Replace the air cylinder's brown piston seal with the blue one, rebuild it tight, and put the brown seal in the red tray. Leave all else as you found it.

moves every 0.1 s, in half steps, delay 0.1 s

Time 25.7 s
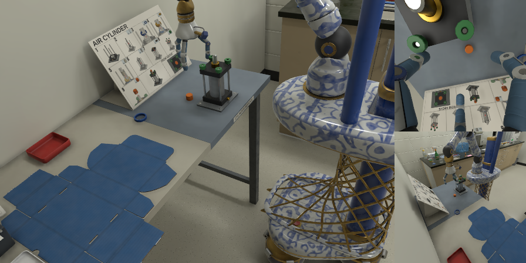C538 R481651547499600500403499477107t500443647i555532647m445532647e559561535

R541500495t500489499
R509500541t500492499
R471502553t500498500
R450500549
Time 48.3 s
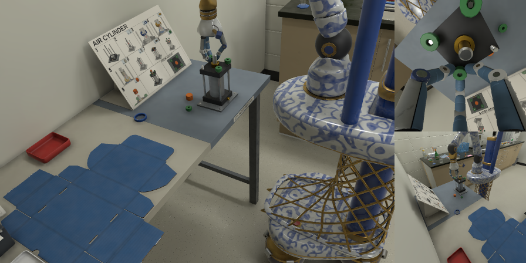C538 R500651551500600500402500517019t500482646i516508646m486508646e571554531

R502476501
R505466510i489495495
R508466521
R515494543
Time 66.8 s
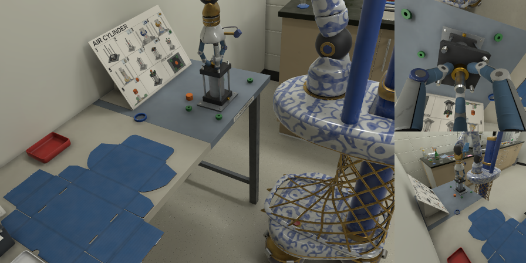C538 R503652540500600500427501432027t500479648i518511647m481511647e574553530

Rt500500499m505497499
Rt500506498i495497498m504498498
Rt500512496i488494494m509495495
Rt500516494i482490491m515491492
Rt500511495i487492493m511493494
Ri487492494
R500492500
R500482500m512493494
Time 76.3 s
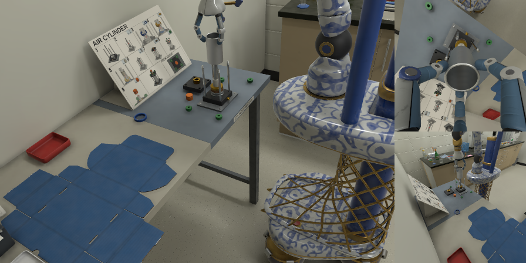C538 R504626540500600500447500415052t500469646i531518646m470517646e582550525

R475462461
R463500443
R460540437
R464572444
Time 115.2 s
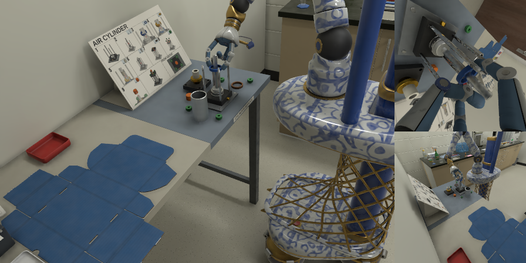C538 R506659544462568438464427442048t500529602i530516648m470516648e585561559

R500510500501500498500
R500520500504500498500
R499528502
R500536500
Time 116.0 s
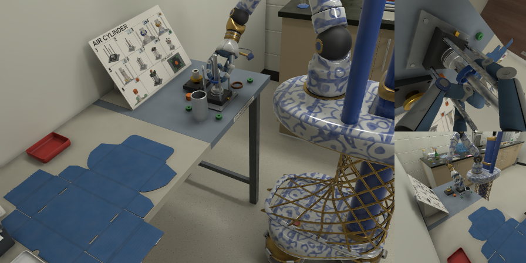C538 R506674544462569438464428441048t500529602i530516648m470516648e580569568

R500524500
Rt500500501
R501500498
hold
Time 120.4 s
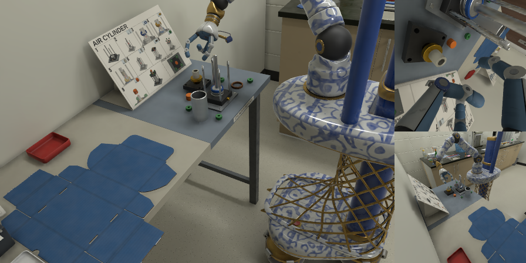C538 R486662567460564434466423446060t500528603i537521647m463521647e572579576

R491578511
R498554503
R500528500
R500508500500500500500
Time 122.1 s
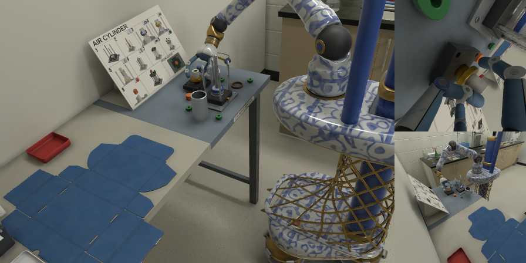C538 R485684570459563434466423447058t500528603i536521647m464520647e567594584

hold
Ri496498500m504498500
Ri494497500m507497500
Ri491496499m510496499
Ri489495498m512495498
Ri487495497m513494496
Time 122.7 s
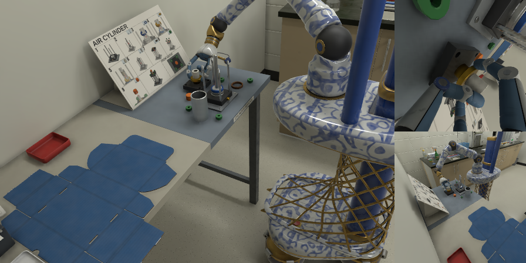C538 R485684570459563434466423447048t500528603i530516648m470517648e567594584

Ri486495496m513495496
Ri486496496
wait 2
R500500500
R500496500
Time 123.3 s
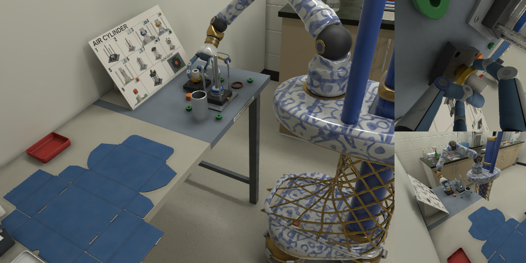C538 R485684570459563434466423447048t500528603i530516647m470516647e567594584

R500492500
R500486500
R501474498
R505460496
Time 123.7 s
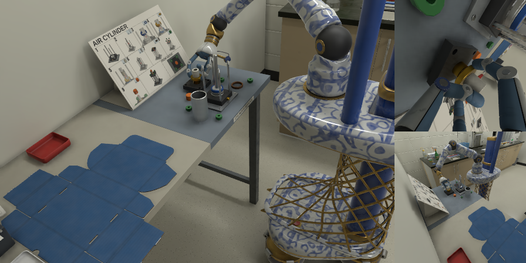C538 R485682570459563434466423446046t500528603i529514647m470513647e568593583

R509438489499500502500
R513422482e522442469
R519408477
R523402472
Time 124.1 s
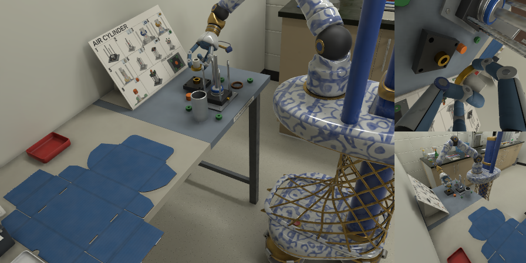C538 R487668567459563434466423447046t500528603i529514647m470513647e571584579

R526406467
R532410457496498502500
R541418446
R550432439
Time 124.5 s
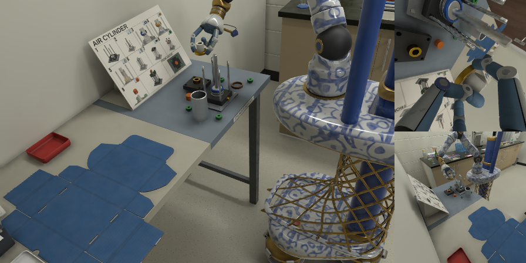C538 R495646557458563434467422447046t500528603i529514647m470513647e582566564

R551454435497500501500
R550478437496498502500
R537502453
R523518472
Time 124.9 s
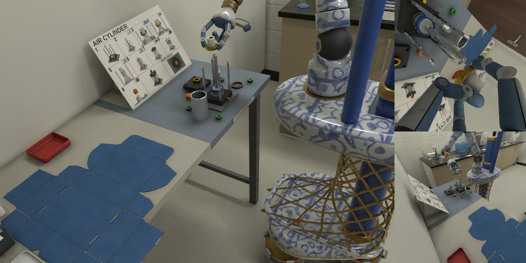C538 R505641544458562434468421448046t500528603i529514647m470513647e589557552

R510516488
hold
hold
hold
R498504496
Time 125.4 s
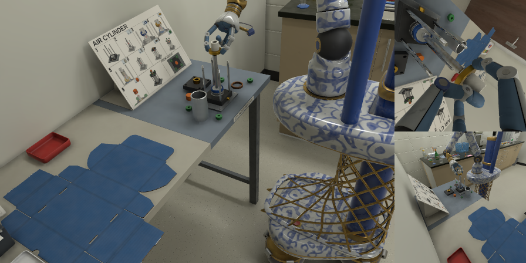C538 R506643543458561433468421448046t500528603i529514647m470513647e589557552

R494510494501500498500
R495512497
R498510499
R500506500
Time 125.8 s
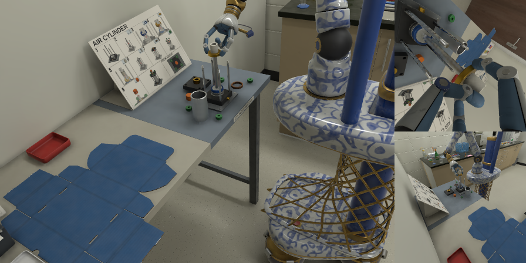C538 R505645542459562433468421447046t500528603i529514647m470513647e588557553

hold
hold
hold
R502504501
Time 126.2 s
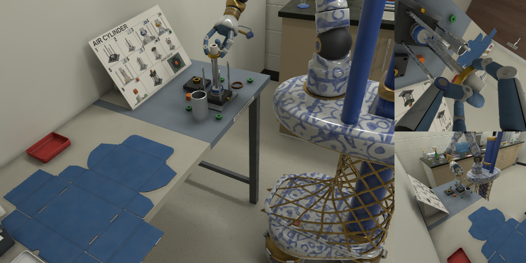C538 R505646542459562433467421447046t500528603i529514647m470513647e588558554

R502510501
R502514501
R500518500
R500536500
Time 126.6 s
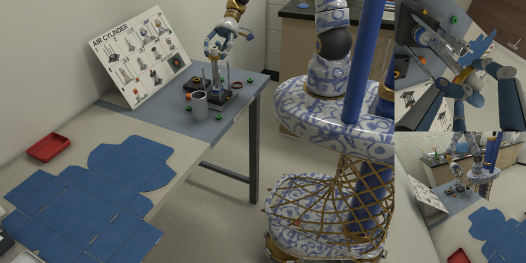C538 R505649542459562433468421447046t500528603i529514647m470513647e587559556

R500554500
R502568501
R502576501
R502580501
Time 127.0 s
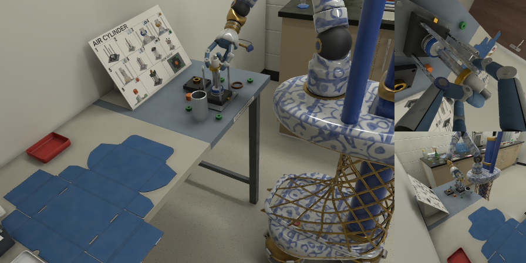C538 R505663542459561433468421448046t500528603i529514647m470513647e584566566

R502576501
R500560500
R500542500
R503528499
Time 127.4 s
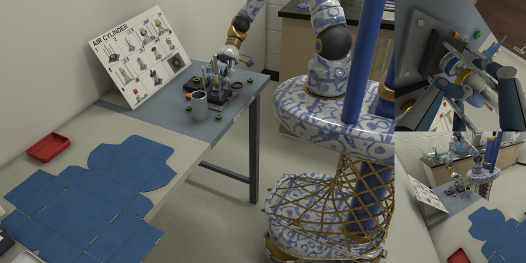C538 R505677542458561433468421448046t500528603i529514647m470513647e581575575

R503518499
R500508500
R500502500
hold
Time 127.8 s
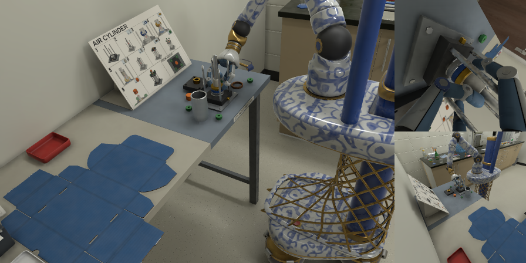C538 R505679542458562433468421448046t500528603i529514647m470513647e580577576

hold
Ri509505500m491505500
hold
Ri510506500m490505500
Ri508505500m493505500
Ri502503500m499503500
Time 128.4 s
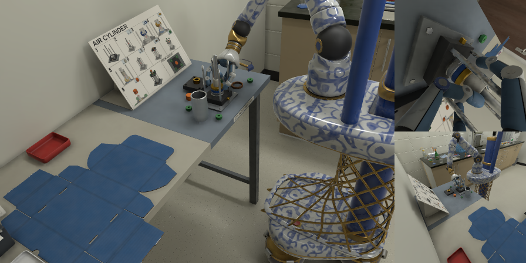C538 R505679542458562433468421448059t500528603i538519647m461518647e580577576

Ri499501500m502502500
Rm503501500
hold
hold
R502478501504500498500
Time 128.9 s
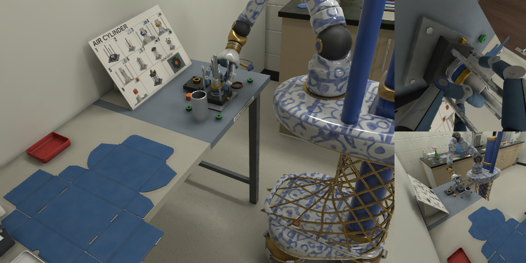C538 R505679542458562433468421448061t500528603i538521647m462521647e580576576

R502454504505500496500i499500499
R502426504508500495500
R503406507508500495500
R504398505509500494500
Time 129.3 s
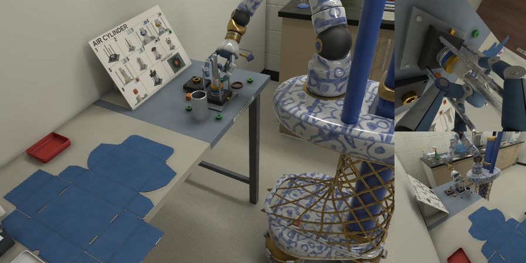C538 R506667543460566436465425444060t500528603i537521646m462521647e582568568

R504400505509500494500
R502418504508500495500
R501440503505500496500
R499468502
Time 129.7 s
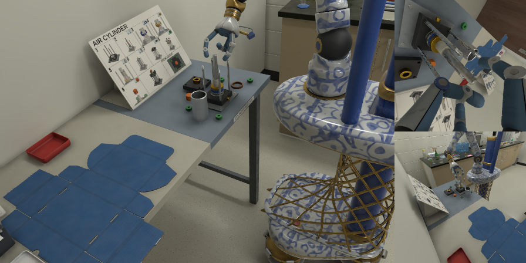C538 R507648544463572442462431439060t500528602i537521646m462521647e587556550

hold
hold
hold
R494480491504498498500t500474531i489494500m511494499
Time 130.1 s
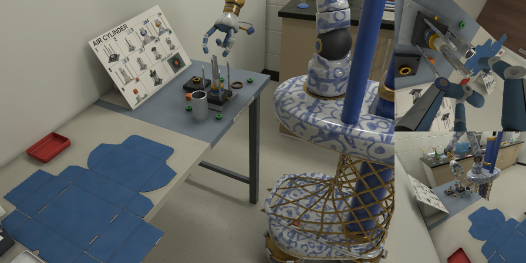C538 R507646544463572441461431439060t500528603i537521646m462521647e587555547

R487458480511498493500t500442542i494497500m506497499
R478442464520500487500t500439536i501501500m499501499
R471436453527500484500t500456516i506504500m494504500
R465454447531500482500t500478504
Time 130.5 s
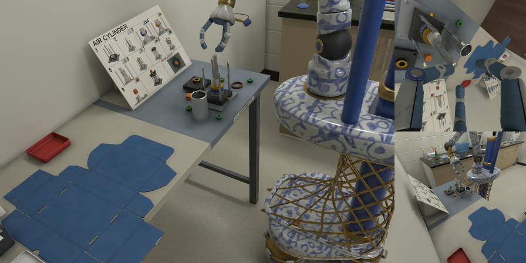C538 R502635538470583452456444430059t500468645i535520646m465520646e587551534

R464482444532500480500t500489501
R463512443532498480500
R463534443531500482500
R464560444531500482500
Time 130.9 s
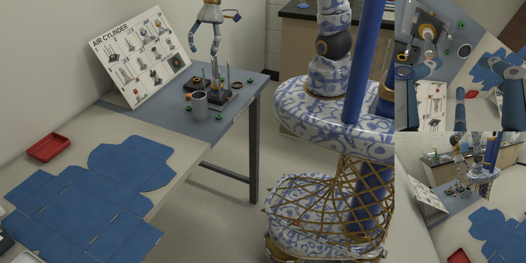C538 R496635528482594471451466420070t500457646i537521646m463522647e584551531

R468580446531500482500
R468592449528500482500
R471590456526500486500
R481574467520500491500
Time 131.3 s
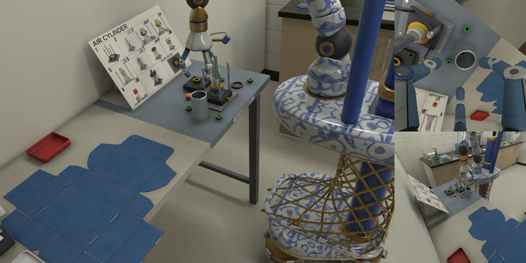C538 R488655516497600493448493415070t500457646i537522646m463522647e562558534

R487554475513500494500
R496528488507500497500
hold
R502500501
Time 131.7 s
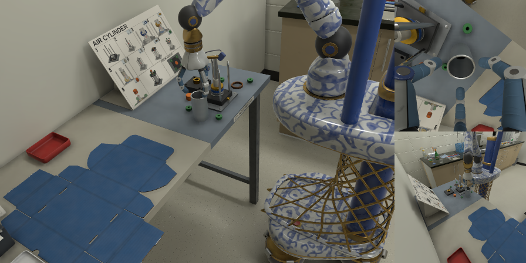C538 R486662513500600500448499415070t500457646i537522646m463522647e556562532

hold
R500502500
R500510500
R502518501
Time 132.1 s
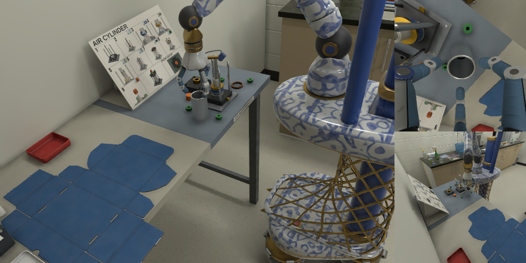C538 R486663513499600500448499415070t500457646i537522646m463522647e555562532

R502524501
R500526500
R499526502
R499522502
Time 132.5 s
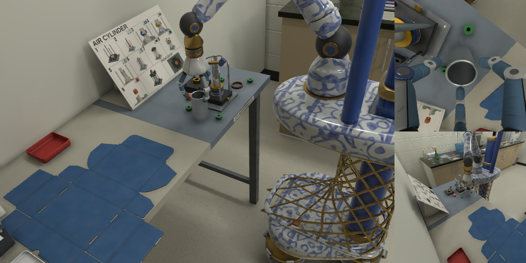C538 R486669513500600499448499415070t500457646i537522646m463522647e553564533

R500512500
hold
hold
Rt500503500i498499500m502498500
Rt500505500i496498500m504497500
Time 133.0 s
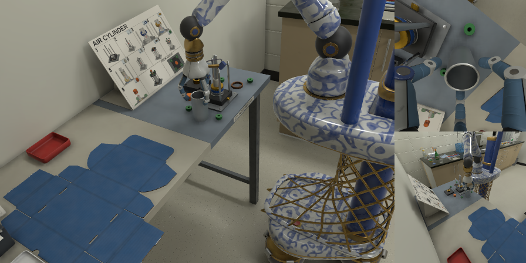C538 R486670513499600499448499415069t500457646i537521646m463521647e552564533

hold
Rt500505500i496498500m505498500
Rt500505500i496497500m505498500
Rt500505500i496497500m505498500
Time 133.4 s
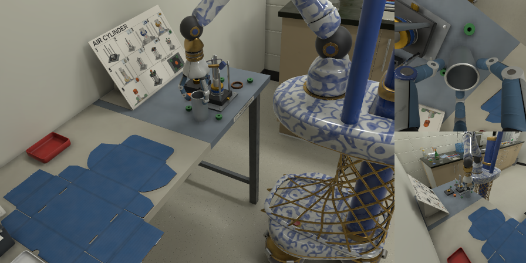C538 R486670513499600499448499415059t500463646i533519647m467519647e552564533

Rt500505500i500499500m500499500
R502500501t500505500i500501500m499500500
Rt500501500i498500500m502499500
Rt500505498i490494497m511494497
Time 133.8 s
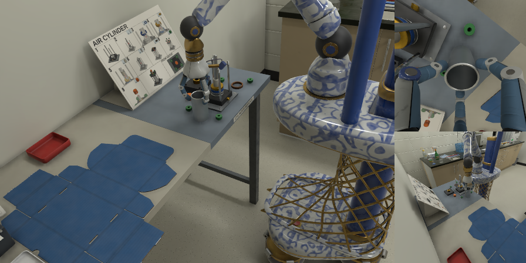C538 R486670513499600499448499415054t500468647i532519647m469518647e552564533

Rt500511496i482489494m519489493
Rt500516494i477487491m523487490
R500498500i478488492
R500490500m521489492
R500476500
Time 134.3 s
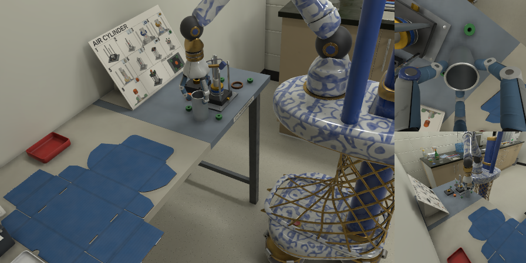C538 R486670513500600499448499415052t500468646i531517646m470517646e553564533

R502452504
R505430510
R510410518
R516398524
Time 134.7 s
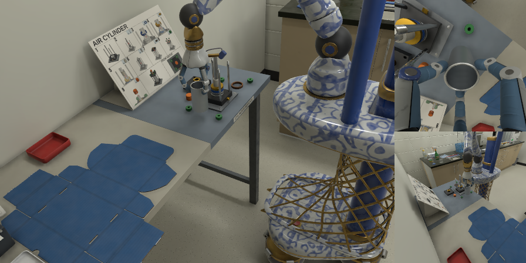C538 R487659515499600500448499415052t500468646i531517646m470517646e557561532

R518394528
R518394528
R517394530
R520398532
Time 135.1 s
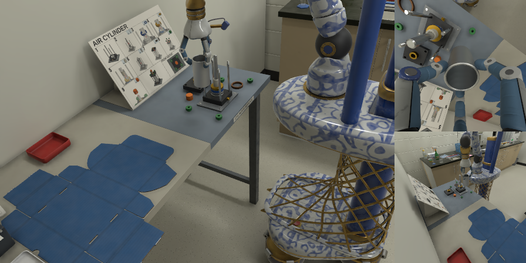C538 R491636520499600500448499415052t500468646i531517646m470517646e569555530

R526402540501502498500
R532414551
R540442563m522490492
R546474569
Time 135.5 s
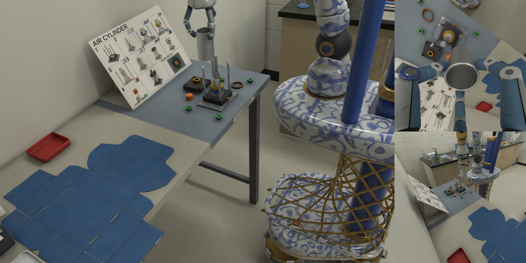C538 R497616530499600500447499415052t500468646i531518646m470517646e578551527

R537514557
R524550537501500498500
R511580516
R504598505
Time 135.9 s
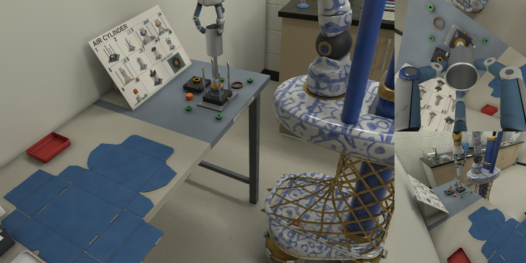C538 R504625540500600500447500415051t500468646i531517646m471517646e583550526

R500604500
R498600499
R500580500
R500556500
